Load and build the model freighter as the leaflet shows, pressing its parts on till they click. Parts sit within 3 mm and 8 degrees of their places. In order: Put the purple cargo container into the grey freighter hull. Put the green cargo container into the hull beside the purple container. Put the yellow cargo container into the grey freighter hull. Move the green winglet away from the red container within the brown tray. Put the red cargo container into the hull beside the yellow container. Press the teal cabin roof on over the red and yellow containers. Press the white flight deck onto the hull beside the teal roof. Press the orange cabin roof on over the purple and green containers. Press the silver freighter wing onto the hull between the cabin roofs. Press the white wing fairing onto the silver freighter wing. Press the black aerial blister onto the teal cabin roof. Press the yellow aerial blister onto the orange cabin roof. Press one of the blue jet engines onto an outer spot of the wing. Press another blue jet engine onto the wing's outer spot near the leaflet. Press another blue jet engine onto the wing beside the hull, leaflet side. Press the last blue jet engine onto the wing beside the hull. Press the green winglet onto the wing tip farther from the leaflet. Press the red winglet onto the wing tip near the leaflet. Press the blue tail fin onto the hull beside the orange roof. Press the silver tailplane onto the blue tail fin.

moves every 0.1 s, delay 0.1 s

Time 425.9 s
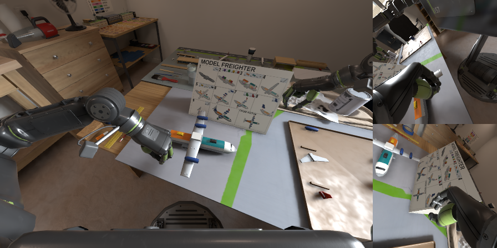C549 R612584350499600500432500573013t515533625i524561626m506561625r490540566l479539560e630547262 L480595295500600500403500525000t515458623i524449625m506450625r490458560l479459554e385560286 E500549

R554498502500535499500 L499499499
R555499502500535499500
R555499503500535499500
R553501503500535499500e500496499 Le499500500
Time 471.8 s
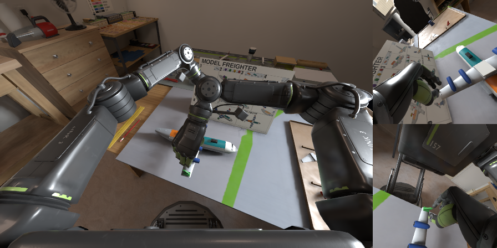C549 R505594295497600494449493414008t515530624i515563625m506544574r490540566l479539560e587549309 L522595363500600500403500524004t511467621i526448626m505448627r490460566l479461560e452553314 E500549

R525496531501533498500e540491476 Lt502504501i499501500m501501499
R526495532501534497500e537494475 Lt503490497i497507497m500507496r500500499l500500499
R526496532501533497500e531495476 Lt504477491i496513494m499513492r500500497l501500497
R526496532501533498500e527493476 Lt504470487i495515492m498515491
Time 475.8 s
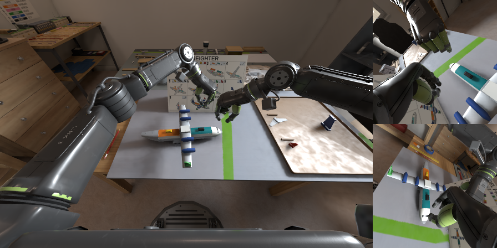C549 R537589335500600500407500536008t515530624i515563625m506544574r490540566l479539560e619541282 L521594363500600500403500524000t515465622i524450625m505450625r490457557l478458552e452552314 E500549

Lt504474488i496513493m499513492r500500499l500500499
Lt503483492i497509495m498508494r500499497l500499498
Lt501492497i499505498m498504498
Lt500501500i500502500m497500500r500499498l500499498
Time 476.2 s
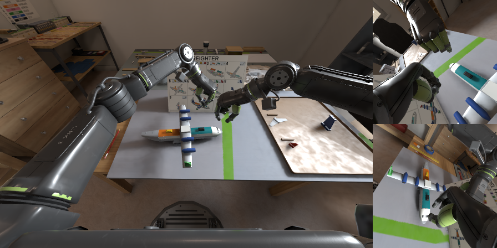C549 R537589335500600500407500536008t515530624i515563625m506544574r490540566l479539560e619541282 L521594363500600500403500524000t516457619i525453624m507454623r490457556l478459551e452552314 E500549

R506499498500498500500 Lt499509503i499496502m498496503r500499498l500499498
R516500497500495500500 Lr500500499l501500500
R531501496500491500500 Lr500501502l501501502
R545501494500488500500 Lt501494498i499504498m500503498r500502504l501502504
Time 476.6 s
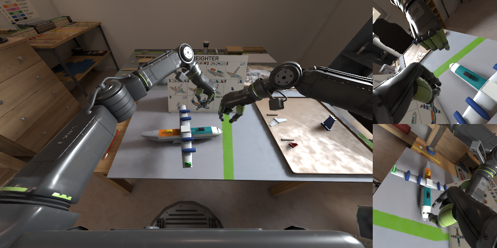C549 R542590335500600500405500531008t515530624i515563625m506544574r490540566l479539560e621542280 L521594363500600500403500524000t515465622i524450626m505450626r490457555l478458550e452552314 E500549

R554502493500485500500 Lt502480492i497511495m499510494
R559502493500483500500e512505477 Lt504472487i496514493m499514491r500500501l500500501
R562502492500483499500 Lt503481491i497510495m500508494r500499498l500499498
R563502492500483499500 Lt502492497i499506497m501502499
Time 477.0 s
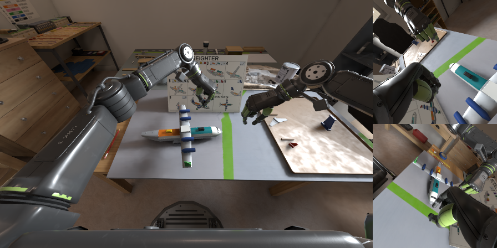C549 R567591332499600501400499508008t515530624i515563625m506544574r490540566l479539560e627546270 L521594363500600500403500524000t515456619i521451625m505456622r490458558l478459553e452552314 E500549

R563503492499482499500 Lt500501500i501503499m499498501r500499498l500499498
R563503493499482499500 Lt498509503i499497502m498495503r500499498l500499498
R562503493499482499500 Lt498510502l500499500
R562502492499482499500e497498507 Lm500496502r500501501l501501502
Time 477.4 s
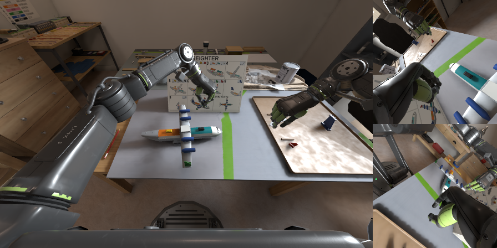C549 R595593329499600501402499482008t515530624i515563625m506544574r490540566l479539560e629548265 L521594363500600500403500524000t516461621i524450626m505453624r490457556l478458550e452552314 E500549

R559506492499484499500e496498510 Lt500495498i499504498m500502498r500502504l501502503
R553512494500485499500e495502514 Lt502480493i497511495m500509494r500501503
R538521495500489499500e494504513 Lt504471487i495514492m499514491r500500501l500500501
R520529497500494498500 Lt503481492i496509496m500509495r500499497l500499498
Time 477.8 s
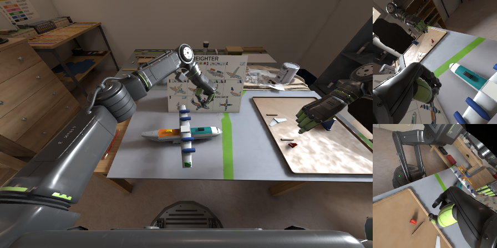C549 R619598327498600500409499459008t515530624i515563625m506544574r490540566l479539560e628549268 L521595363500600500403500524000t515458620i524454624m505454623r490458559l478460553e451553314 E500549

R508528498500497498500 Lt501492497i498504498m500504498
R502522499 Lt500501500i499501500m499500500
R499514499 Lt499509502i501498501m499496502r499499498l500499498
Lt499509502m500496502r499499500l500499500
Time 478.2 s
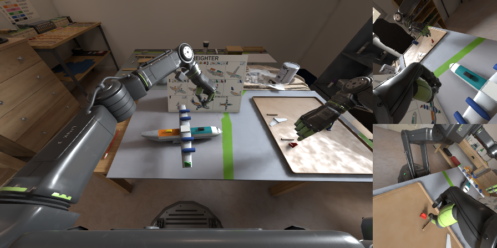C549 R623609326500600500410500456008t515530624i515563625m506544574r490540566l479539560e627552270 L521594363500600500403500524000t515458620i524451625m505453623r490457556l478459551e451552314 E500549

Lt499507502r500500502l501500502
Lt500495499i499504499m500503499r500501504l501501503
Lt502480493i497510496m499510495
Lt504472487i495514492m499514491r500501500
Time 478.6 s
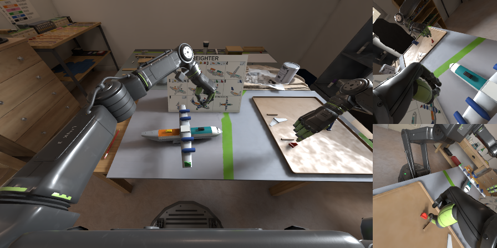C549 R623609326500600500410500456008t515530624i515563625m506544574r490540566l479539560e627552270 L521594363500600500403500524000t515462621i524452625m505452624r490458558l478459553e451552314 E500549

Lt504477489i496511494m500511493r500500498l500500499
Lt502489495i498507496m501504497l500499498
Lt501498499i502506498m499501500r500499497
R501505500 Lt500506502i504502500m500497502l500499498
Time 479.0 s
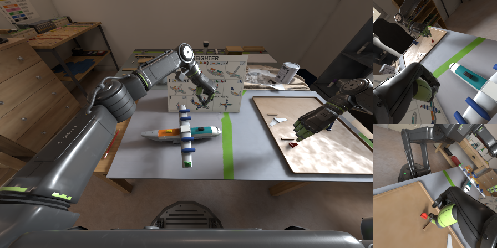C549 R623609326500600500410500456008t515530624i515563625m506544574r490540566l479539560e627552270 L521594363500600500403500524000t515455619i523451625m504456622r490458557l478458552e451552314 E500549

R503514501 Lt499511503i500498501m501495503r500499498
R502518501500499500500 Li500498501m501495502r500500501l501501501
R501518500 Lm500497501r500501503l501501503
R500516499 Lt500494498i499504498m500503498r500501504l501501503
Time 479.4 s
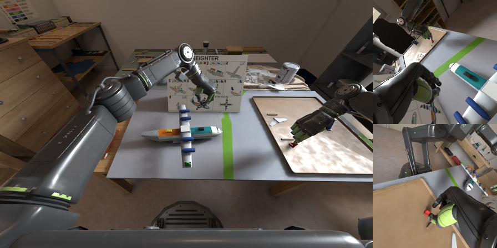C549 R624616327500600500411500455008t515530624i515563625m506544574r490540566l479539560e626554272 L521594363500600500403500524000t515465622i525449626m505451625r490457556l478459551e451552314 E500549

R499513499 Lt502480492i496511495m499510494
R499507499 Lt504472486i495514492m499514491r499500500
R499502499 Lt503481492i497509496m501509495r500499497l500499498
Lt501493498i499505498m501503499
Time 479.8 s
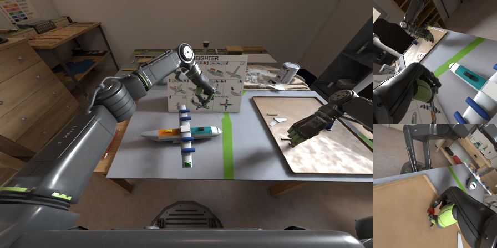C549 R624621327500600500411500455008t515530624i515563625m506544574r490540566l479539560e625556273 L521594363500600500403500524000t515456619i523453624m504456622r490458559l478459553e451552314 E500549

Lt500501501i500502500m500499501l500499498
Rt500504500i501495500 Lt498510502i500498501m500496502r500499498l500499498
Lt498510502i500498501m500495502r500500499l500500499
Rt500504500i501495500 Lt498508502r500501502l501501502
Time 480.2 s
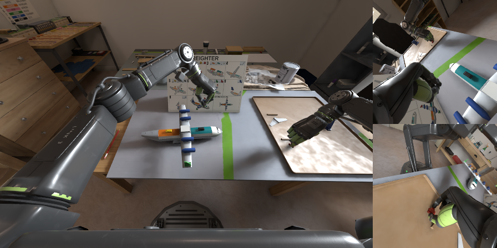C549 R624621327500600500411500455005t515532624i516560626m506544574r490540566l479539560e625557273 L521594363500600500403500524000t515461621i524451625m505453624r490457555l478458550e451552314 E500549

Rt500504500i501495500 Lt500501501i499500500m500499500r500501503l501502503
Ri500495500 Lt502486496i498507497m500507496r500501504l501501503
Rt500503500i500495500 Lt504473489i496513493m499513492r500500501
Rt499504500i500496499 Lt504474488i496513493m499512492r500499499l500499499
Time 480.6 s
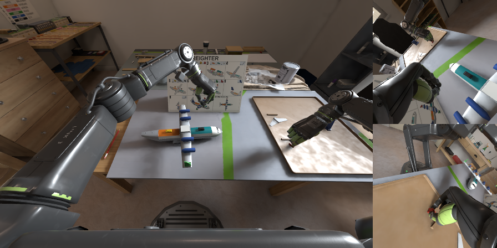C549 R624621327500600500411500455000t515536624i516555626m506544574r490540566l479539560e625556273 L521594363500600500403500524000t515460621i523453624m505453623r490458559l479459553e451552314 E500549

Ri500499499 Lt502485494i497507497m499507496r500499497l500499498
Rt500503499i501495498l500500499 Lt500495498i498503499m498502499
Rt502506497i502490497m500499498r500500498l500501498 Lt500504501i500501500m499498501r499499498l500499498
Rt502510496i502486495m500500497r500500497l501500497 Lt500509502i500498501m501496502r499499498
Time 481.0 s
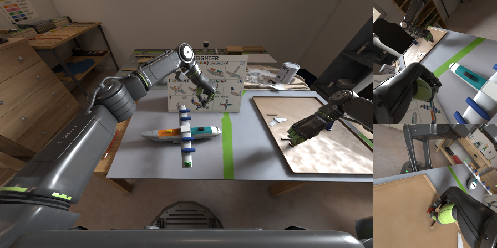C549 R624621327500600500411500455000t515538624i516553626m506544574r490540566l479539559e625556273 L521594363500600500403500524000t515457620i524452625m504454623r490457557l478458552e451552314 E500549

Rm500500497l501501497 Lr499500500l500501500
R499497499i502489496m500500497r500500497 Lt499504501m500499501r500501503l501502502
R499494499t502511496m500500497r500500497l501500498 Lt501487496i498507497m500506497r500502504l501502503
R499490499m500500497r500500497l500500498 Lt503474489i496513493m499512492r500501502l501500502
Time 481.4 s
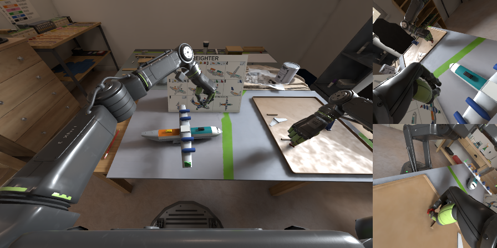C549 R624621327500600500411500455000t515537624i517551625m506544570r490540562l479540556e625556273 L521594363500600500403500524000t515464622i524450626m505451625r490458558l478459552e451552314 E500549

R499487499 Lt504474488i496513493m499512492r500499499l500499499
R499482499m500500497r500500497l500500498 Lt502486493i497507496m499507496r500499497
R499476500 Lt501495498i499504499m498502499l500499498
R499473500m500500497r499501498l500501498 Lt500504501i501501500m498498501r500499498l500499498
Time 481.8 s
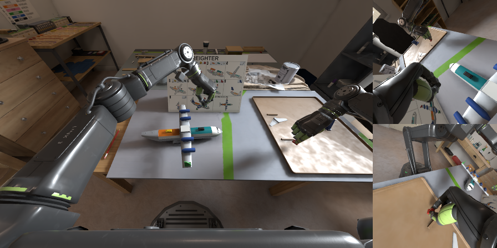C549 R624615327500600500411500455000t515538624i517552626m506544567r491540559l479540554e626555272 L521594363500600500403500524000t516457620i523451625m506454623r490457557l478459552e451552314 E500549

R499476499e501490500 Lt499509502i501498501m500496502r500499498
R499483499m500501497r500501499l500501499 Lm500497502r500500501l501500501
R499492499 Lt500504501i500499500m500499501r500501503l501501503
Rr500501499l500501499 Lt502488496i498507497m499506497r500501504l501502503
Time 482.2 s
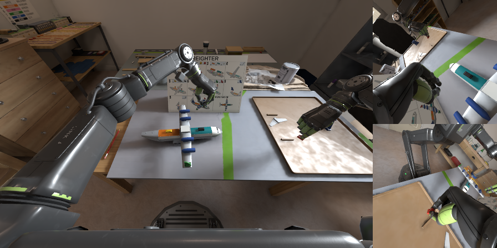C549 R624607327500600500411500455000t515538624i517552626m507545563r490541557l478541552e626551271 L521594363500600500403500524000t515465622i525450626m505450625r490457556l478458551e452553314 E500549

Lt503475489i496513493m499513492r500501501l500501502
R499498499 Lt504474487i496513493m499513491r500500499l500500499
Rr500501499 Lt502483492i496508496m499508495r500499497l500499498
Lt501492497i498505498m498503498
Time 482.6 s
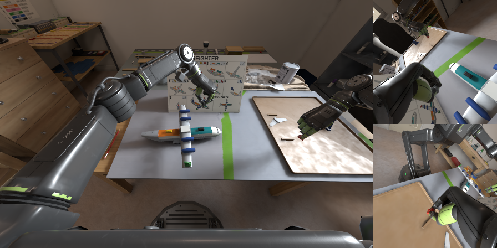C549 R624606327500600500411500455000t515538624i517552626m507545563r490542556l478542551e626551271 L521594363500600500403500524000t516457619i522451624m507455622r490458558l478459552e451553314 E500549

Lt499500500i501503499m498499501r500499498l500499498
Lt498509502i500498501m498495503r500499498l500499498
R499496499 L498499496t499510502i500498501r500500499l500499500
R499486499 L495499488500498500500t499508502m500496502r500501502l501501502
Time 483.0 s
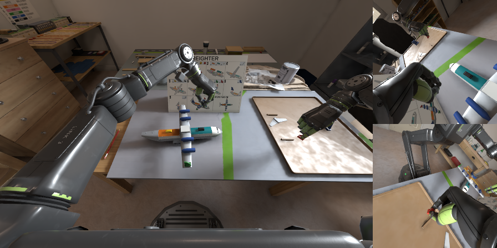C549 R624606327500600500411500455000t515538624i517552626m507545563r490543556l478542551e626551271 L521594363500600500403500524000t515461620i524450625m505452624r490457555l478458550e451553314 E500549

R495477500500502500500 L491499478500496500500t501495499i499504499m500502499r500502504l501502504
R484473505500506500500 L488498468500495500500t502480493i497510495m500510494
R474474509500511500500 L486498460500494499500t504471487i495515492m499514491r499500500l500500501
R461483515501517500500 L483499452499493499500t503479490i496511494m500510493r500499498l500499498e451499492
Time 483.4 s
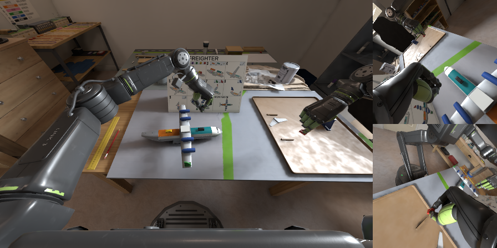C549 R620597329500600500408500461000t515538624i517552626m507545563r490543556l478542551e626549270 L517594352500600501402499518000t515457620i524453624m504455623r490458559l478460554e438554314 E500549

R450493520501523500500e502499495 L481500445499492500500t502491496i498507497m500504498r500499497
R443498522501526500500e501497498 L480499442499491500500t500499499i500504499m499500500l500499498
R441500523502527501500 L480498441499491499500t499508502i500499501m499496502r500499498l500499498
R440500524502527501500 L480499440499491500500t499511503i500498501m501495503
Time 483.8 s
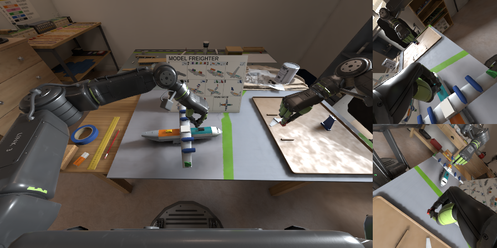C549 R598594338500600501400501495000t515538624i517552626m507545563r490543556l478542551e627548269 L509594329500600501400500505000t516456619i525451625m504455623r490457556l478458551e416553309 E500549

R440499524502527501500 L481499442499491500500r500500501l501501501
R440499524502527502500 L484506452499493500500t499502500i500501499m500499500r500501503l501501503
R440500524502527502500e491492516 L488515465499495500500t501485495i498508497m500507496r500501504l501501503
R440500525502527501500t503511497e487490522 L493519481t503473489i496513494m499513492r500501502
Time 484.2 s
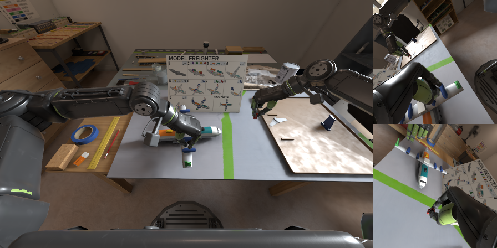C549 R573594349499600502406499535000t515538624i517552626m507545563r490543556l478542551e626548273 L502596307500600501400500492000t515464621i524453625m505452624r490458558l478459552e403551302 E500549

R440499525502527501500e483489526 L497519493t504475489i496510494r500499499l500500499
R439500524502527502500e476485532 L499512498t503485494i499506496m499506496r500499497l500499498
R440500524502527501500 L499504499t502493497i503502499m498502499
R440499524502527501500 Lt500503500i503498500m499498501r499499498l500499498
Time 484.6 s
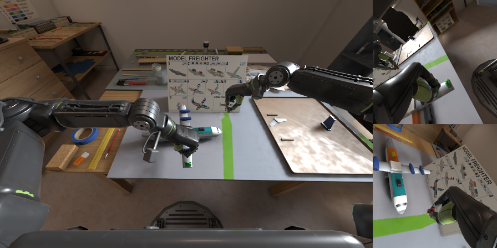C549 R546595359499600504428497569000t516538624i517552626m507545563r490543556l478542551e618542284 L501603304500600500400500491000t514458620i522453625m504454623r490457557l478459552e401555300 E500549

R439499524502527502500 Lt500508502i502497501m501496502r499499498
R439499524503527502500 Lr500500501l500500501
R440499525502527501500e438492537 Lt500502501i500500501m500499500r500502503l501501503
R441499525502527501500e431495533 Lt501486495i498508497m500507496r500502504l501502503
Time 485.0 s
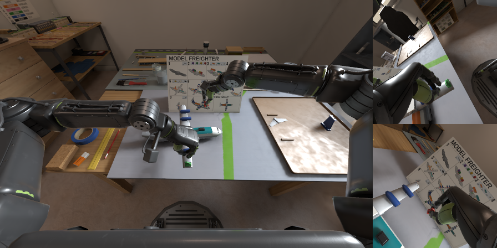C549 R520595370498600506461494592000t516538624i517552626m507545563r490543556l478542551e598537301 L501603304500600500400500491000t514465622i524450625m505451625r490457556l478458551e401555300 E500549

R442499524502526501500e427501527 L500499499t503474488i495514493m499513492r500501501l501501501
R450504520502523501500e432506519 Lt503475488i496513493m499512492r500499499l500500499
R462511515502518501500e446510511 Lt502483492i498509495m499508495r500499497l500499498
R479517508502510501500e467511506 Lt501492496i502506497m497504498l500499498
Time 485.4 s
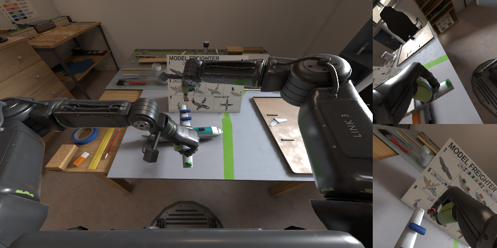C549 R497596379498600507496493600000t516538624i517552626m507545563r490543556l478542551e569536313 L502603304500600500400500491000t514458620i519452624m507454623r490458558l478459552e402555300 E500549

R493518503501504500500e485511503 Lt500501500i503502500m497500501r500499498l500499498
R500512500 Lt499509503i500496502m499496503r500499498l500499498
Lm501496502r500499500l501500500
R501500499 Lr500501502l501501502
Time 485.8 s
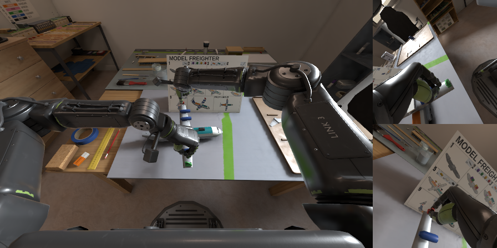C549 R494602381498600508502492600000t516538624i517552626m507545563r490543556l478542551e560540314 L501603303500600500400500491000t515462621i524450625m505451625r490457555l478458550e402555300 E500549

Lt501493497i499504498m500504497r500501504l501502504
Lt503479492i497511495m499511494r500501503
Lt504472487i496515493m499514491r499500500l500500501
Lt502482492i497509495m501508495r500499497l500499498
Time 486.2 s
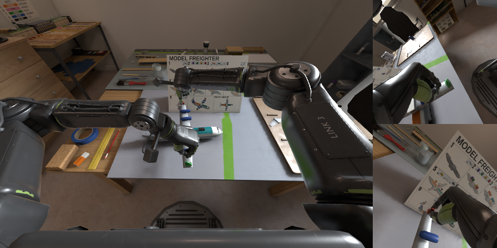C549 R494603381498600508502492600000t516538624i517552626m507545563r490543556l478542551e560540314 L501603304500600500400500491000t515457620i523453624m503456622r490458559l479460553e402555300 E500549

Lt501494497i499507497m501501499
Lt500502500i502503499m499498501l500499498
Lt498510503i501498501m499495503r500499498l500499498
Lt498510503m500495503r499500500l500499500
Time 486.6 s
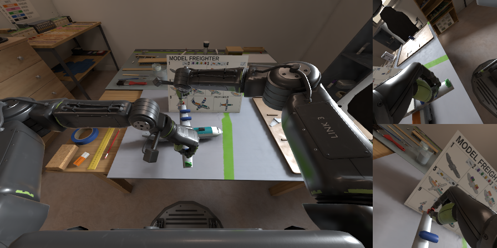C549 R494603381498600508502492600000t516538624i517552626m507545563r490543556l478542551e560541314 L501603304500600500400500491000t516457619i524451625m505455623r490457556l478458551e402555300 E500549

Lr500501502l501501502
R502499499 Lt500494498i499505498m500503498r500502504l501502503
R503499499 L502499500t503479492i496511495m500510494
Lt504471487i495514493m499514491r500499500l500500501
